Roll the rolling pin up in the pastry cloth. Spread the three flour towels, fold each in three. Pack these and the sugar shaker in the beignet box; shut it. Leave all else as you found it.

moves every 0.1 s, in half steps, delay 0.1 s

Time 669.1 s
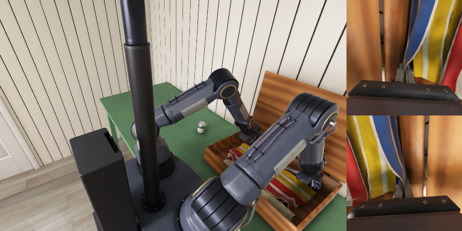C534 R654683392550581532568441543003e587569353 L613682457550581531431559457003e543573412

R482512488 L483512490
R483512490498500501500 L483512490498500501500
R483512490500500503500 L483512490498500501500
R483512490498500504500 L481512491498500504500
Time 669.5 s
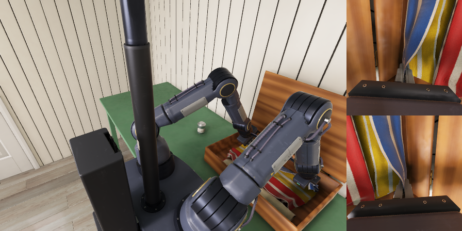C534 R651686389549582531569442543003e586570356 L610686455549582531431558457003e543573413

R483512490 L483512490
R483512490498500501500 L484512492
R484512492498500501500 L483514493498500501500
R484512492498500504500 L481512491497500502500
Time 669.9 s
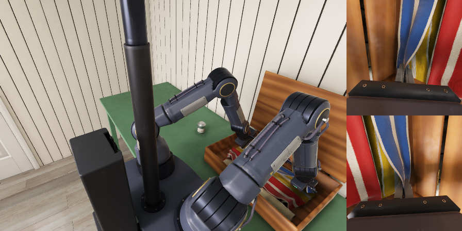C534 R648688387548583530570444544003e586570357 L607688453548583530430557456003e543573414

R483512490498500504500 L483510490498500504500
R483510490498500504500 L485510489498500504500
R483510490498500504500 L485512489498500504500
R488506494
